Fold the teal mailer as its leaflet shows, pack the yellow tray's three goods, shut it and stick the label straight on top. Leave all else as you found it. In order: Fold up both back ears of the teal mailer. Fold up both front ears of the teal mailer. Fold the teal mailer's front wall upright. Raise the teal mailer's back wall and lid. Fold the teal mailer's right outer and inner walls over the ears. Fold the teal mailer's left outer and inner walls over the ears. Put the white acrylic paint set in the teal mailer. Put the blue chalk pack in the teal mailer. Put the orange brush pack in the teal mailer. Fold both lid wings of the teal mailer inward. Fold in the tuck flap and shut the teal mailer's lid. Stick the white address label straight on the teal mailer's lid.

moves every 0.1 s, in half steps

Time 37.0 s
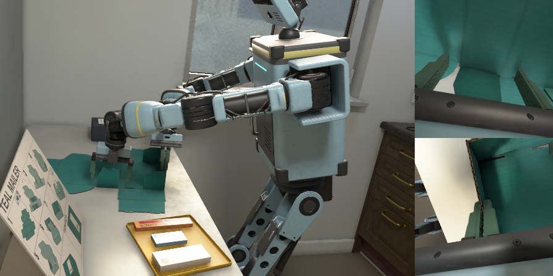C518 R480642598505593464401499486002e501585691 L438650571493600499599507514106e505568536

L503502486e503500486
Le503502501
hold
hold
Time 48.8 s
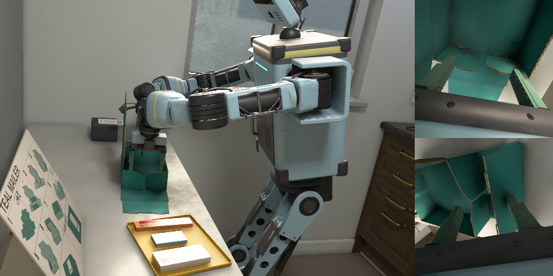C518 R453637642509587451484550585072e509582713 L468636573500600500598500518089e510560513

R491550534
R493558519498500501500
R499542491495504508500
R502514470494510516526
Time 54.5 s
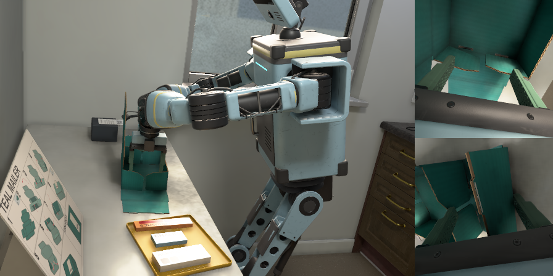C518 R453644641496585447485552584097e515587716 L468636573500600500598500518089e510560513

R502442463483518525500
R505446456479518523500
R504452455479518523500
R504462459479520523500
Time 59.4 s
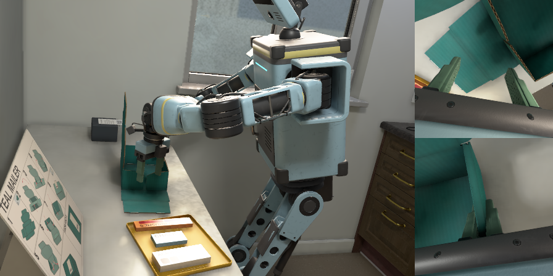C518 R452647630445583489481500598008e515596705 L472636558498600503557499582073e518560498

L498522475502468499500
L498524475503466498500
L500526474502466496500
L500524474503466498500
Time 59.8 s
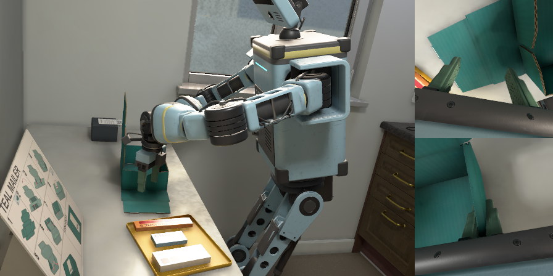C518 R452647630445583489481500598008e515596705 L472640553498600504537497593073e522563495

L498524475502466499500
L497524473501468497500
L497524473502468496500
L500526474503466498500
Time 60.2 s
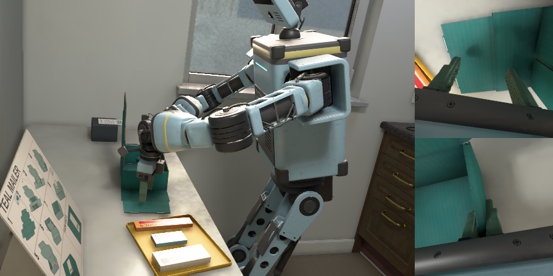C518 R452647630445583489481500598008e515596705 L473645546499600505509495599073e525565492

L498524475502466499500e512504490
L498524475502466499500
L498524478503468498500
L500530486501482497500
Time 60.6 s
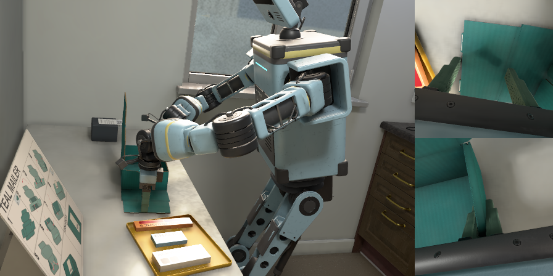C518 R452647630445583489481500598008e515596705 L473651540499600507484493598073e528567490

L497530495500494500500
L498520501
hold
hold
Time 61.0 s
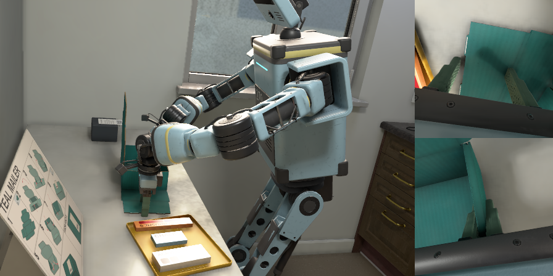C518 R452647630445583489481500598008e515596705 L473653540498600506480494598073e528569491

hold
L499510506
L498506508503500501500
L498506516
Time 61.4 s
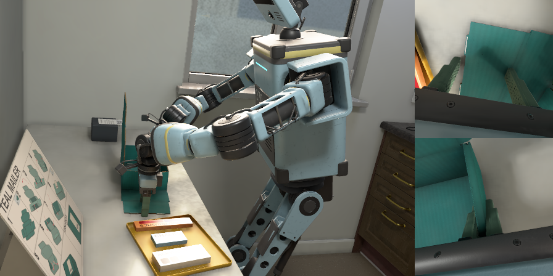C518 R452647630445583490481500598008e515596705 L473653540499600505480495598073e527569491

L497508521
L497506521
hold
L498504511
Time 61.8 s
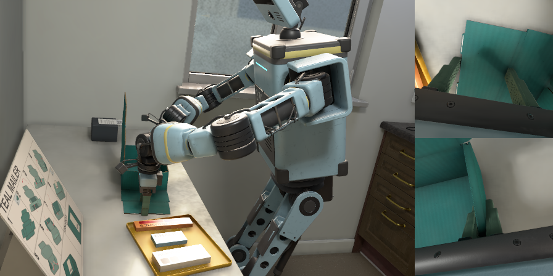C518 R452647630445583490481499598008e515596705 L472653541499600505480495598073e526569492

L498500511
L498494508507500500500
L498488508508500502500
R500522504 L497480509511502502500
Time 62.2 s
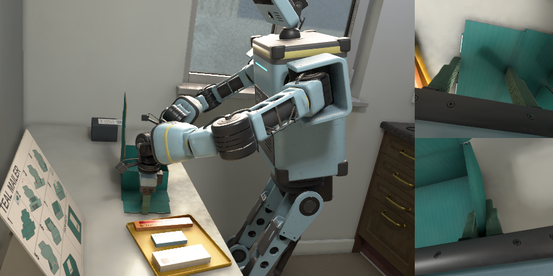C518 R452647630445583489481500598008e515596705 L472652542498600507480493598073e527569491

L497474509516502502500
L496466512521500503500
L496460517528500506500
L496454527530502507500e524488475
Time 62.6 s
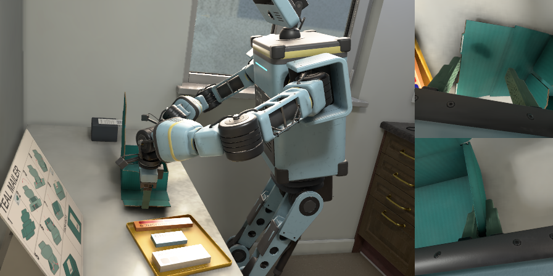C518 R452647630444583490481499598008e515596705 L472646542496598518480481596073e532567486

L494450535532502505500e520488480
L492450546535502506500
L489456550533502507500
L487468558528502506500
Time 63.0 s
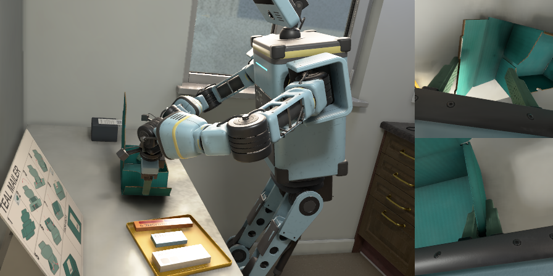C518 R452647630444583490481499598008e515596705 L471635551491590543482456588073e535566483

L486482566521500503500
L484502567513500501500
L485520562
L489540553
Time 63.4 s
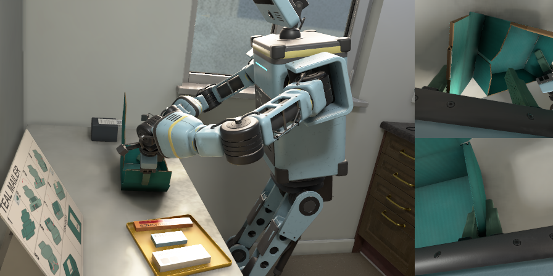C518 R452647630444583490481499598008e515596705 L468634564490585552483447583073e531570488

L489554543e477524534
L494562535e482526531
L501568535
R496504498500500500500 L495496503502500499500
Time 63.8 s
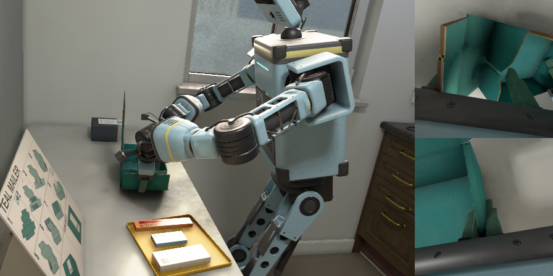C518 R451647633444583491482499598008e516595707 L466642566488587547483451586075e528572492

R497504492 L496504500500500500500
hold
hold
L503506505503500498500
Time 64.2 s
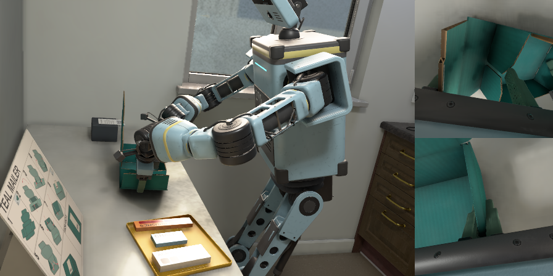C518 R451647633444583491482499598008e516596707 L465642565487588546483452586073e528572492

L504504502502500496487
L510490489500502496500
L516470473497504492462
L518466458
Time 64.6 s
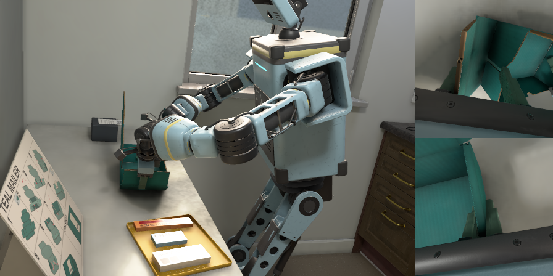C518 R451647633444582491482499598008e515596706 L467639562491589545483454587046e529570490

L518472455501500497460
L514492462498500497469
L509508473493502497500
L504514483489500498500e495490503
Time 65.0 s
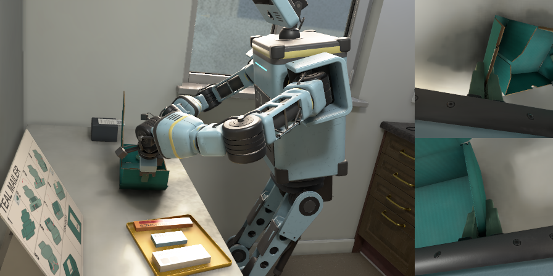C518 R451647632444583490482499598008e516596706 L469635555492589544482455588002e533567485

L502512489485500495500
hold
hold
hold
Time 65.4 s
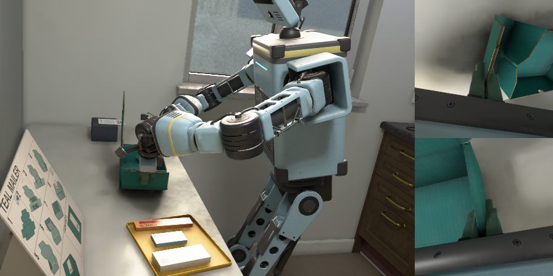C518 R451647632444583490482500598008e516596706 L469637553493592538482461590002e531566486

L501506494481500496500
L501510494465502494500
L501510497460502493500
L502514499460502493500
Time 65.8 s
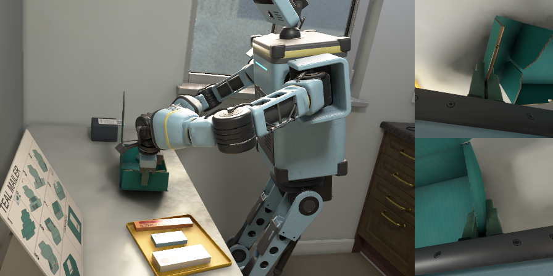C518 R451647632444582490482500598008e516596706 L470638553497598520481479596002e526564491

L500514500460502493500
L500514500460502493500
L500516500460502493500
L501518502460502493500e457494566
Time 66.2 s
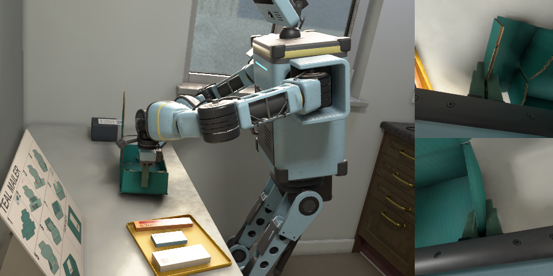C518 R451647632444582491482499598008e516596706 L469641554501600496481504598002e516563503

L501518502460502493500e457496570
L499518503460502493500
L499520503460502493500
L499518506464502492518
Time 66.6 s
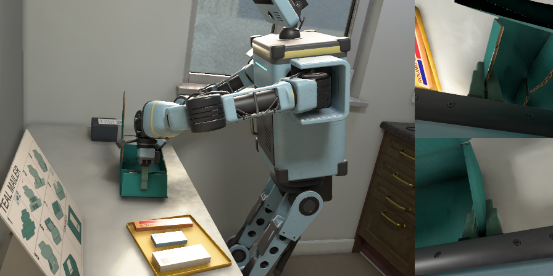C518 R451647632444582491482499598008e516596706 L469644555507594467482533593002e508564519

L499514510479502497500
L496510517497502499520
L496504519514502503500
L494502520527500504504
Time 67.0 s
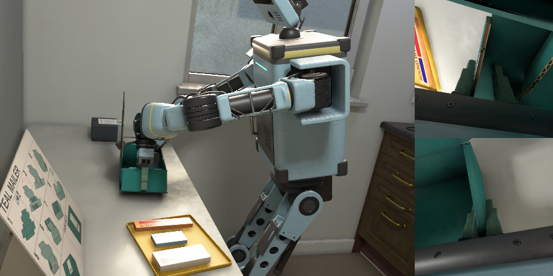C518 R451647633444582491482499598008e516596706 L469646558508591459483542589028e507565524

L493498519535500506500
L493496519538500507503
L495496522538500507500
L495494522538502507500e522500450
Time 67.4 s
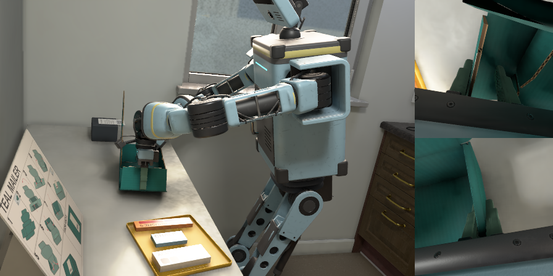C518 R451647634444582491483499599008e516596707 L467645560504598483481518597036e511566513

L496494524540502507500e525502450
L496494524541500509500e531508452
L498496523541500509500
L500496522542502506500
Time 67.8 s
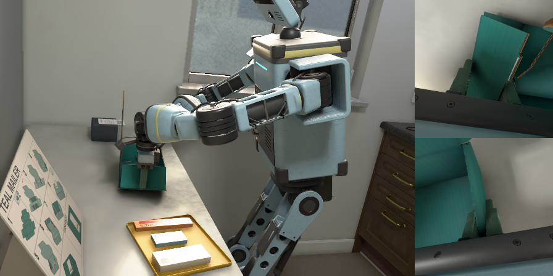C518 R451647634444582491483499599008e516595707 L467643562498600509481491598037e517566502

L500496522542502506500
L499496524543500508515
L497494528543500508500
L496494531540500507524
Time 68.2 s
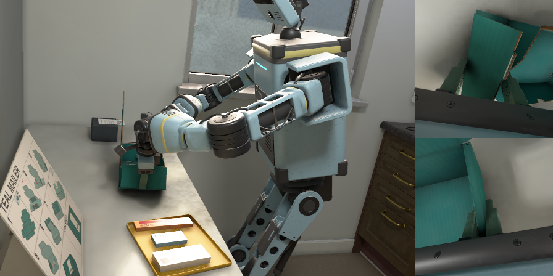C518 R451647634444582491483499599008e516595707 L467641564494593535482464592052e525570494

L492498546535502506500
L487510554524500504500
L488532555517500504500
L494544539e494526523
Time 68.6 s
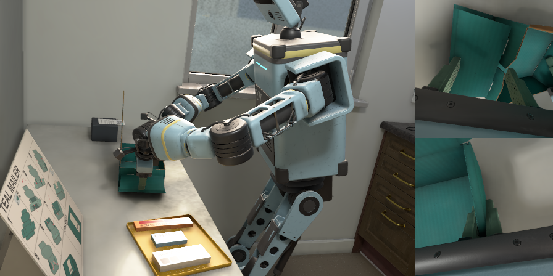C518 R450647635444582492484499599008e516595707 L465643569491588547483452586073e526574495

L504506514508502502500
L514468467502500499500
L517468434
L521500425
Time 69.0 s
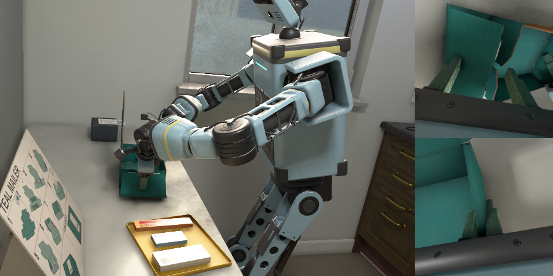C518 R451647633444582491482499598008e516596706 L467640565491587549484450585072e530572491

L513538451499500498500
L503558486497500499500
L499544503
hold
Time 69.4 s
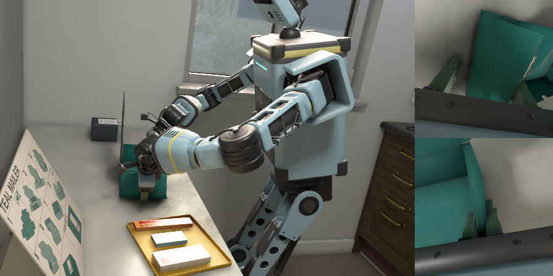C518 R451647633444582491482499598008e516596706 L469648559492587548484451586072e533575489

hold
hold
hold
R499508498499500498500 L495500522501496509500
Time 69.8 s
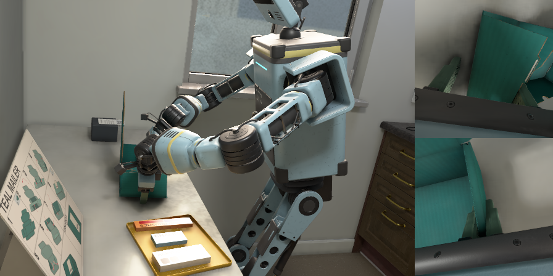C518 R451647633444582491482499598008e516596706 L469648559491587548484451586072e533575489

R499512498 L489494543502490518526e497500499
R501514497498498497500 L490474544504484524500e503492491
R501518497 L490452533504482528500
L488440534506482532500
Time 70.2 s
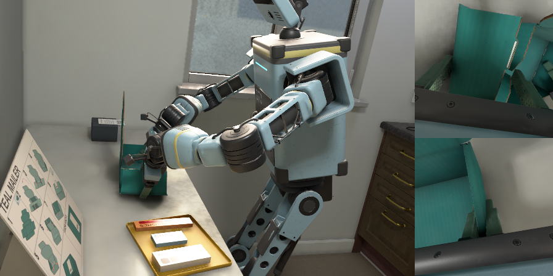C518 R451647632444582490482500598008e516596706 L467642567471583547484447583098e534574488

L489446538508482531500
L487454542510480530500
L487462539510480527500
L488472536510480527500
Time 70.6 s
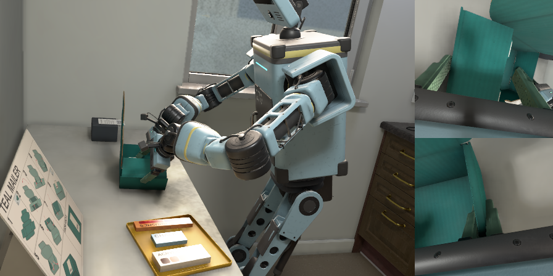C518 R451647632444582490482500598008e516596706 L465632575447571546485439577098e537579488

L489480531509482525488
L493494514505488516500
L496504500504496507463
L497514492
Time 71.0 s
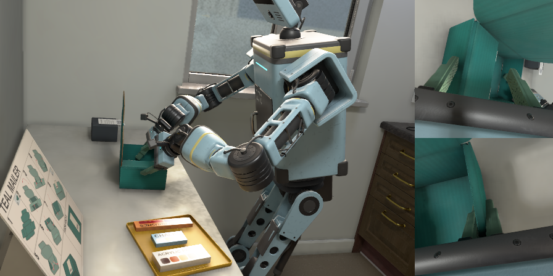C518 R451647632444582490482500598008e516596706 L464630579435562544486433573072e541587490

L499518491500500500500
L499510498
hold
hold
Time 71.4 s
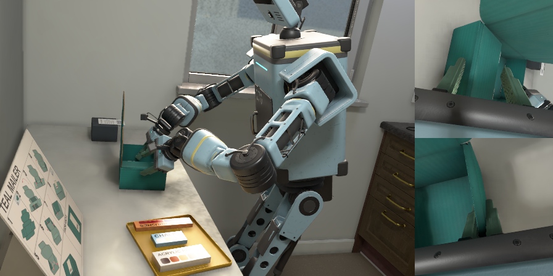C518 R451647632444582490482499598008e516596706 L464632577435562544486433573058e542588490

L497506502485500495500
L494508506470500493500
L494506509462500493500e450486533
L494508506461500492500e447484536
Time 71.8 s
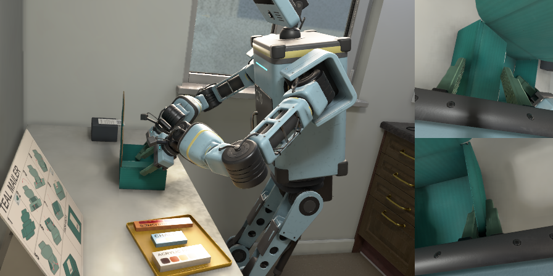C518 R451647632444582490482500598008e516596706 L464633578437571532484448584058e535586494

L496508505461500492500e451488541
L498510504461500492500e454492546
L498512504461500492500e455492548
L498514504461500492490e457492552
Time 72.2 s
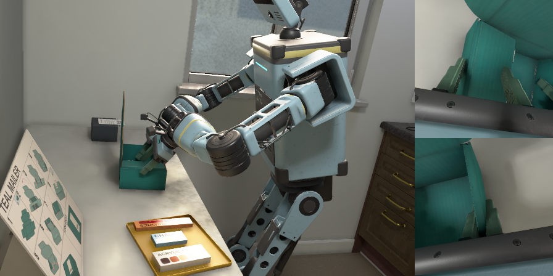C518 R451647632444582490482499598008e516596706 L463635579442581509482476595058e525584503

L494526499462500493500e464496554
L492538495465500494483
L493548497478500495500
L497552499493500497496
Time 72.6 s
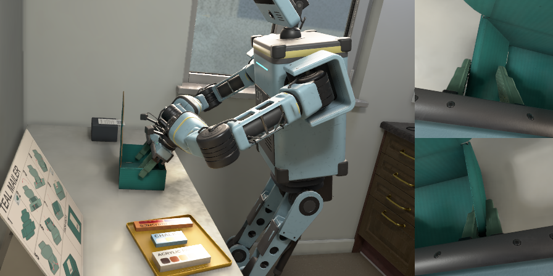C518 R450647633444582491482499598008e516596706 L463642578445583489481500598041e520584513

L500546496
L501542497502500499490
L500526493502500499462
L501518494
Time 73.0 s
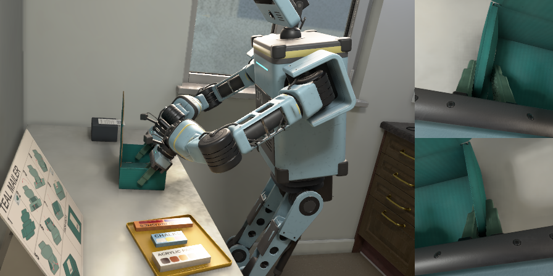C518 R450647633444582491482499598008e516595706 L463648576445583489480500598017e522587512

L502520496
L502520499
L501520497
hold
hold
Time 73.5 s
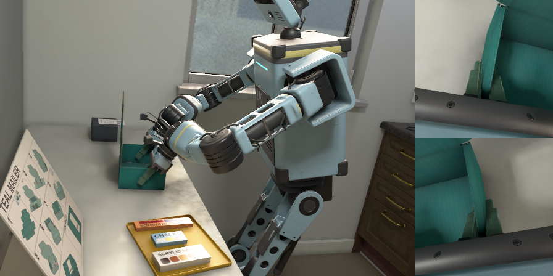C518 R450647633444582491482499598008e516595706 L463648575445583489481500598008e522587511

L502520499
hold
R505520492 L502522499
R503530491 L502532499e501506502
R503540491498498497534 L501542497502502499534
R503544491 L501544497
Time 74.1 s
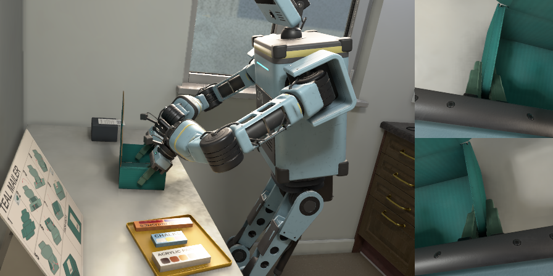C518 R451648633445583490482500598015e516596706 L463649575445583489481500598013e522586511

R498536494 L498538497500500500500
hold
hold
hold
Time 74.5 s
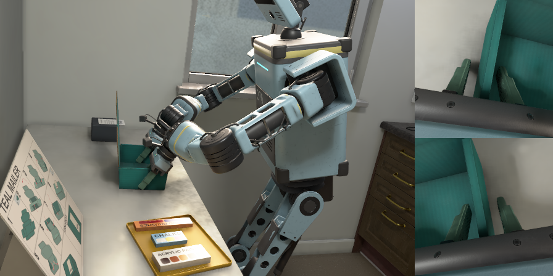C518 R451649632448585489481501598042e515596705 L464650575448585491481499598042e522586511

R493528497502500506500
R493528500504500507500 L495528492493500507500
R492528503508502509500 L495528489487500506500
R492530505515502509500 L495530484482498505500
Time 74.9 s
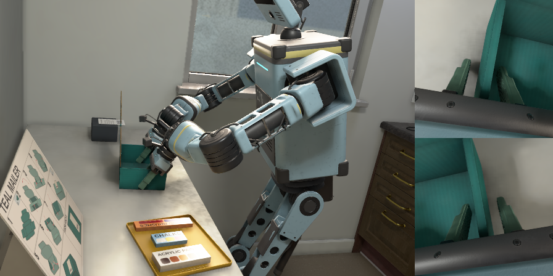C518 R451649633447584491480498598042e515596705 L464650575448585488482502598042e521586512

R491532508521500510500 L495532482478498502500
R492530510524500511500 L497532481475498502500
R492530510521502510500 L497530481473498503500
R492528505514502510500 L496530483481498503500
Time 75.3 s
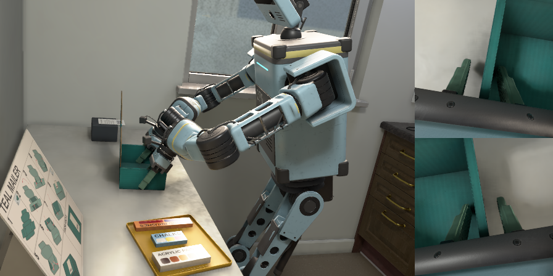C518 R451649635445583503480483596042e513596702 L464650573450584476482517597042e519586516

hold
hold
R495506496493502504500 L493506497504500509500
R497482492486502500500 L494482502513498509500e506490477
